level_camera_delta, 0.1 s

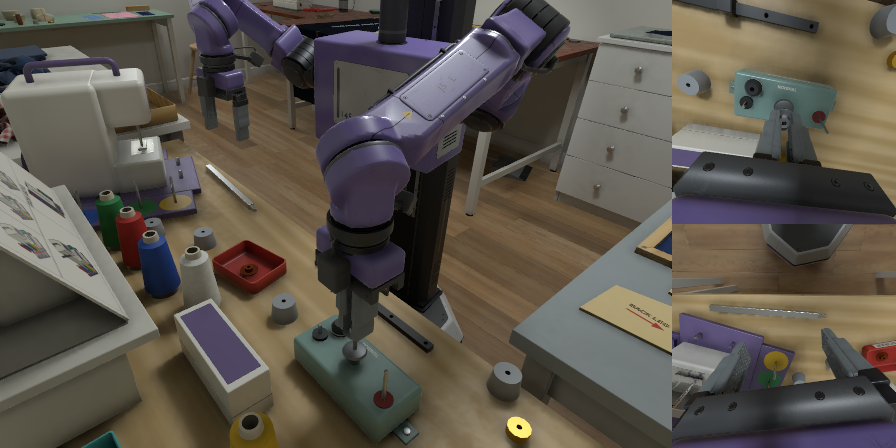R -232 335 915, 0 100 0, 77 0 -64, 94. L 27 387 393, 0 100 0, 64 0 -77, 14. Base. Camera 498, 0 53 85, 100 -1 0

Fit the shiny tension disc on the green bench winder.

R500500500 L500501500500500500496 B500500500
